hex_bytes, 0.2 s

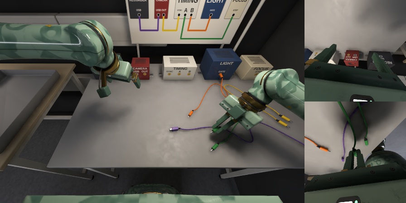R 246 399 183, -45 86 -24, 47 0 -88, 10. L -111 305 333, 10 90 41, -97 -1 26, 110. Base. Head 0 52. Camera 463, 0 79 61, 100 0 0

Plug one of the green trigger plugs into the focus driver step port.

9DC7A163E986810A9AFFF800800800800800800000800800800800800
